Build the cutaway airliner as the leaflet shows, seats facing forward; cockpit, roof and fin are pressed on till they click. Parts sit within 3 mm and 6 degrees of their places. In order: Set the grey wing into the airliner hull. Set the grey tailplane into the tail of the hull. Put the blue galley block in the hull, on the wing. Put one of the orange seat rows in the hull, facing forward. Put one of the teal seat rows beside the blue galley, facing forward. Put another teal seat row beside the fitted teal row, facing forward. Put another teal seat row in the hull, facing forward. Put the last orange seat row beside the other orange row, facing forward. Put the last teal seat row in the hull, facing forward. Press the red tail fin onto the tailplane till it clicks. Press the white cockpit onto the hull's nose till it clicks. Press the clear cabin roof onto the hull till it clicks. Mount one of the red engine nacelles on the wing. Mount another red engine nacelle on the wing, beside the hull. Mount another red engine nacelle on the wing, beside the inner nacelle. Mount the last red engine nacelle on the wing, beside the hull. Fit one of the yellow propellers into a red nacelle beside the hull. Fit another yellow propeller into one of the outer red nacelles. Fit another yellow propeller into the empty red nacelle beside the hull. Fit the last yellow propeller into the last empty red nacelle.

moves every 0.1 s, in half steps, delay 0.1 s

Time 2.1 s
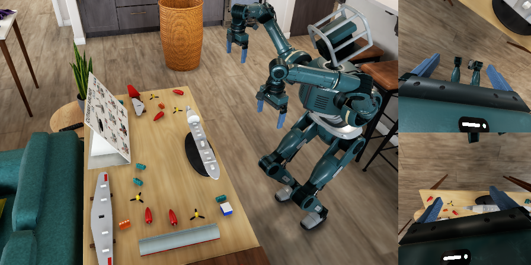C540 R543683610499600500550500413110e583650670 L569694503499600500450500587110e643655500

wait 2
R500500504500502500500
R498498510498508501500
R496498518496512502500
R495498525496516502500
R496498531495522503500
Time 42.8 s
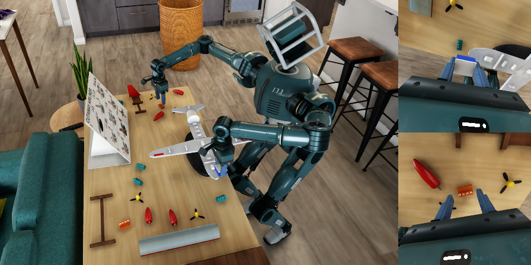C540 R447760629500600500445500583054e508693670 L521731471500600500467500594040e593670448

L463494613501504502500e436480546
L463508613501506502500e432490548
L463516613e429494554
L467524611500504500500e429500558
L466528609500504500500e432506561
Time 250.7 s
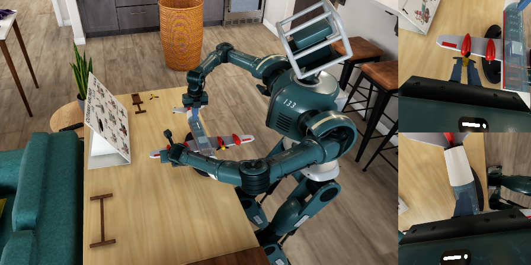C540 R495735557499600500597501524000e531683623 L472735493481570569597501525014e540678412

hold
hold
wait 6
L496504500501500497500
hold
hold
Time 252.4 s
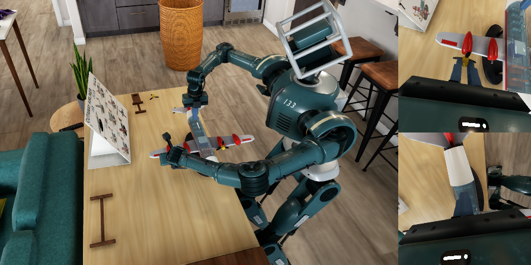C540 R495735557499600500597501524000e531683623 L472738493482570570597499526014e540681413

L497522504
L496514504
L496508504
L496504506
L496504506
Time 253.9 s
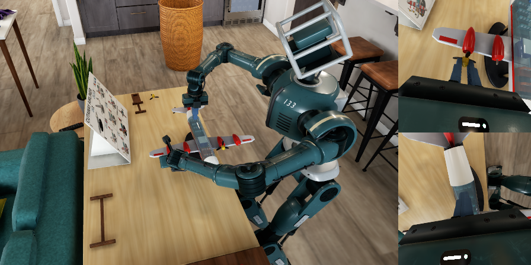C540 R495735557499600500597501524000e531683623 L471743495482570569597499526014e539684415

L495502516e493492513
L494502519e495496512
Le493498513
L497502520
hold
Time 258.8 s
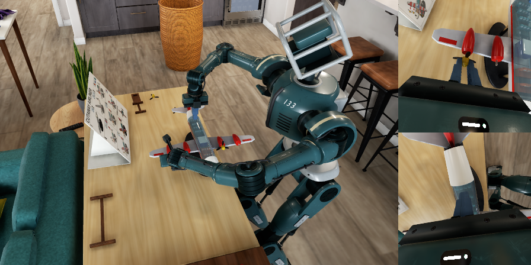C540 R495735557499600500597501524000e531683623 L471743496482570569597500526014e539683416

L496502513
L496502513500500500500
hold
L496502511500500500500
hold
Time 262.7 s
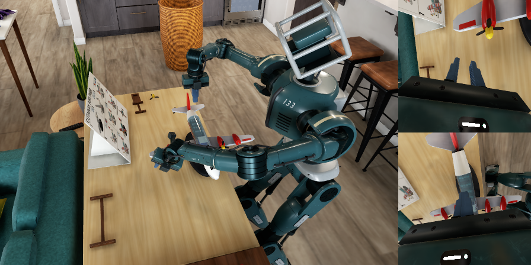C540 R495710557499600499597501524000e528676621 L459740479460584538588547489026e538667418

L453504447437530530500e488484538
L454504449436530524500e487508531
L454502449434528520500e486520530
L457502450432528516500e485524532
L457504450429528511500e486526539
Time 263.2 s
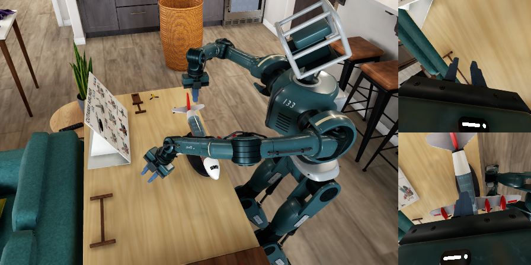C540 R495710557499600499597501524000e528676621 L447740466445583502566545441029e535665427

L459502454434524507500e487530540
L464502460443520502500e489532537
L472500467455514500500
L481498476469510500500
L491502487480506501500e496516511
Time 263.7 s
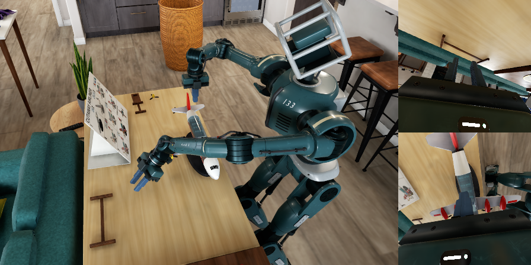C540 R495710557499600499597501524000e528676621 L438740455439573471550508414029e531672436

R500500500
hold
L500498500500500500500
hold
hold
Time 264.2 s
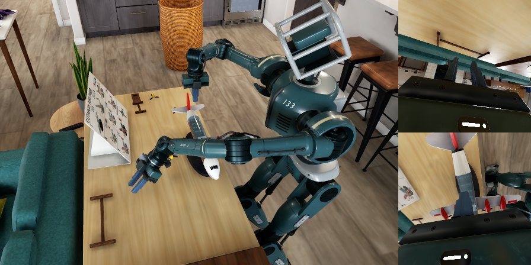C540 R495710557499600499597501524000e528677621 L437741453438571466547500412029e531674437

B500499500
B500497498
B500494496
B500491493
B500487491
B500484489
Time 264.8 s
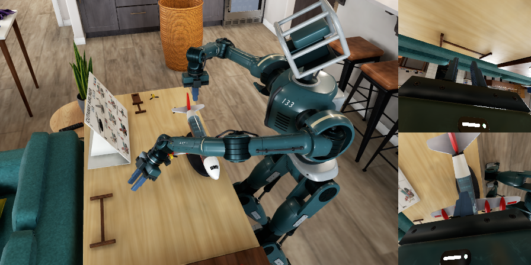C540 R495710560499600499597501523000e529677624 L436741457437571467547500411029e530673440

B500481487
B500478486
B499475484
B499473481
B499471479
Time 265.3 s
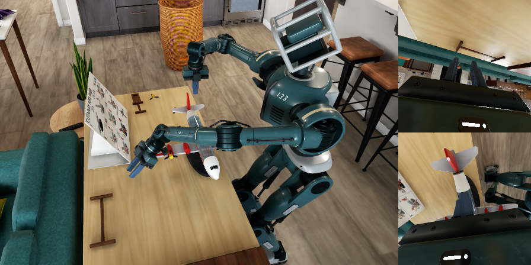C540 R495710575499600500598501519000e532677637 L431741475436571470542500409029e524673454

B500468478
B500466477
B500464475
B499463474
B499462474
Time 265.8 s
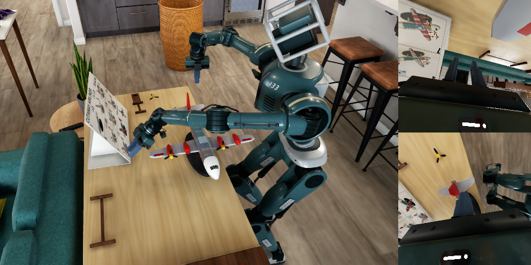C540 R497710600499600499599501511000e539677659 L425741506434571475535500406029e516674477

B499460473
B499460472
B499459471
B499459471
B500458472
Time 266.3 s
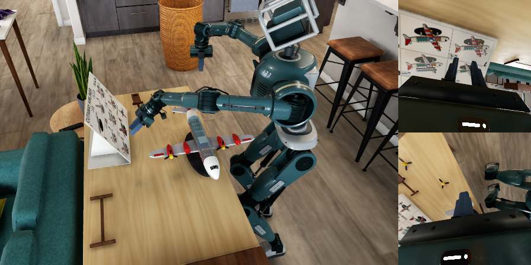C540 R503710630499600500600501501000e550677685 L421741544432571482525500403029e509674506

B500459472
B499459472
L500500500 B499460472
B499461473
B499462474
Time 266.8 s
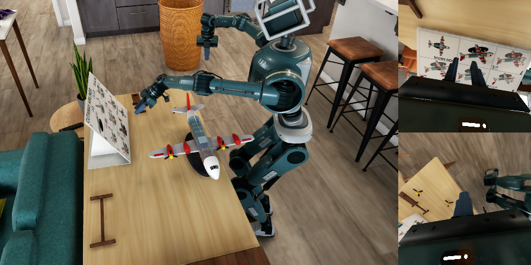C540 R511710661499600500600501491000e563677710 L421741583430571489515500401029e505674536

B499463475
B500465476
B500468477
B500470479
B499471480
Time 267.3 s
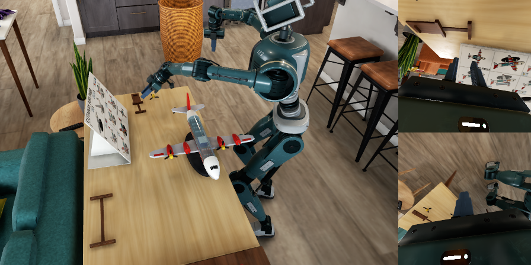C540 R521710687499600500598501482000e578677731 L424741617429571495506500400029e504674564

B500474482
B500477484
B500480487
B500483489
B500486490
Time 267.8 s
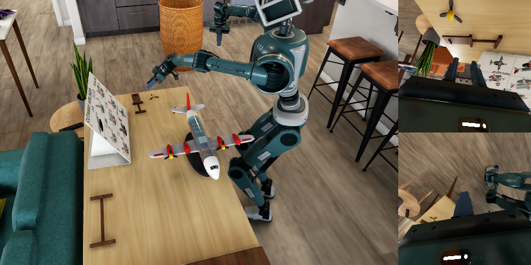C540 R529710703499600500597501476000e589677745 L428741639429571499501500400029e504674582

B500489492
B500492494
hold
hold
hold
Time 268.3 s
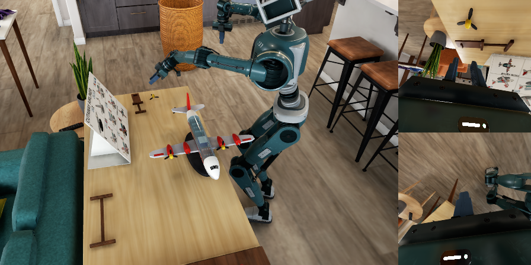C540 R533710712499600500596501473000e593677751 L431741651429571501498500400029e505674590

hold
hold
L499520503
L500542504
L501564506e506554512
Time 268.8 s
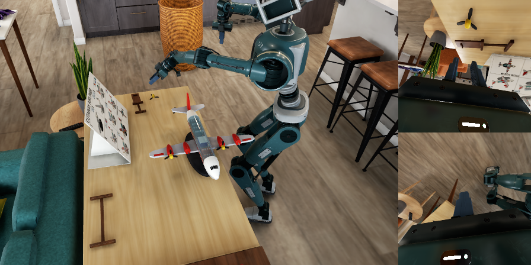C540 R533710711499600500596501473000e593677751 L430742651429571502498500400029e505674590

L499570507e510564515
L500558504
L500538504
L499518503
L500510500
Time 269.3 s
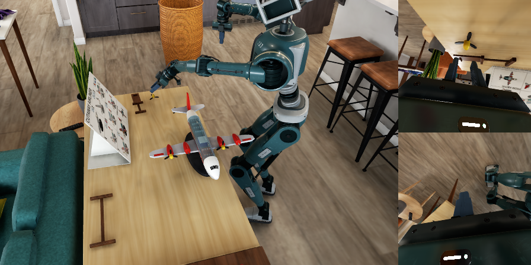C540 R533710711499600500596501473000e593677751 L430756652429571501498500400029e507687594

hold
hold
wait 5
L502498499
hold
hold
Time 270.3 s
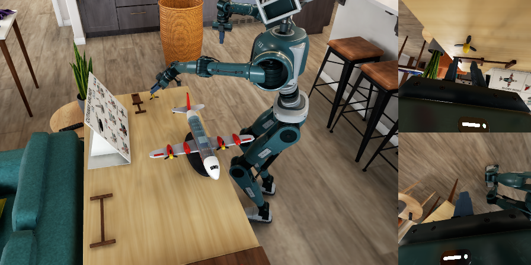C540 R533710711499600500596501473000e593677751 L431757652429571501498500400029e507688594

hold
L499510503
L500520504
L502534504
L501540502
L500530500
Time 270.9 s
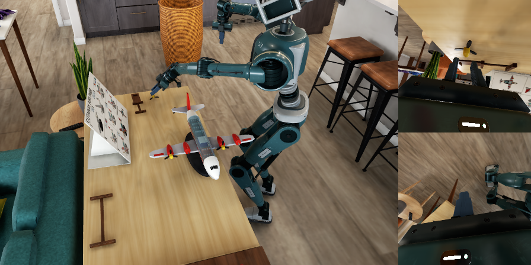C540 R533710711499600500596501473000e593677751 L431761652429571501498500400029e508691596

L500516500
hold
hold
hold
L500500500500498500478
hold
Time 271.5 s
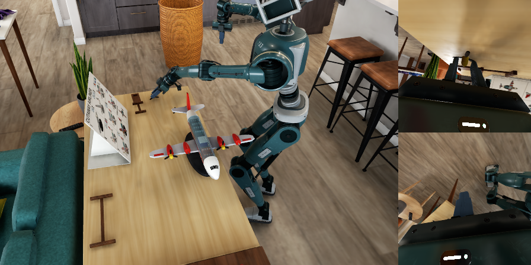C540 R533710711499600500596501473000e593677751 L431765652429571501498500400029e510694597

hold
hold
hold
hold
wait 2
L502486486506496495500
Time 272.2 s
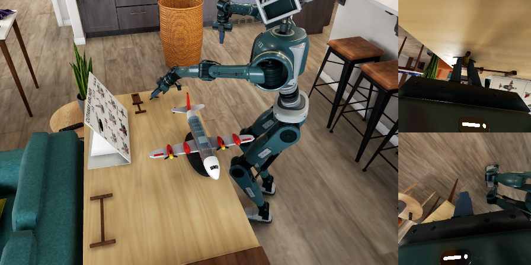C540 R533710711499600500596501473000e593677751 L431765652429571501498500400014e510694598

L504472469512492487500
L506458445520484477500
L513452428526478467500
L515442414530472462500
L516440411529472461500
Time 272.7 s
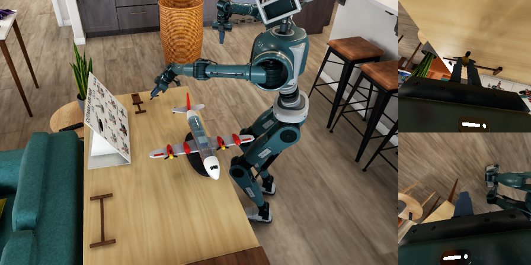C540 R533710711499600500596501473000e593677751 L432758642440580504510512401014e503685582

L514446421526474462500
L513454433519476466500
L510468453512482474500
L506478468507488483500
L503490483504494491500
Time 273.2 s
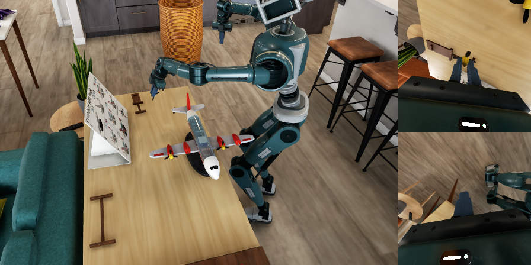C540 R533710711499600500596501473000e593677751 L436745624464593511536525410014e500677560

hold
hold
hold
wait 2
B500500503
B500500513
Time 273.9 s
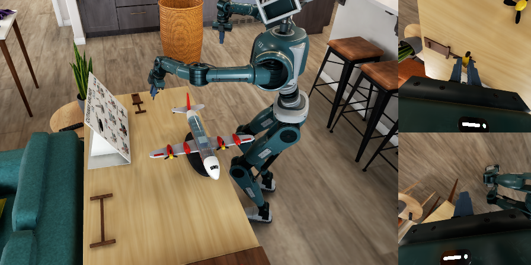C540 R533710711499600500596501473000e593677751 L436744622467594512539525412014e500677558

B500499528
B500499543
B500498556
B500498566
B500497572
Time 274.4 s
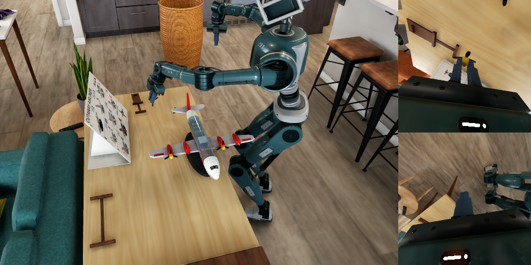C540 R522710703499600500599501484000e578677749 L437744603466594508549525417014e508677547

B500498576
B500498577
B500498573
B500497568
B500498559
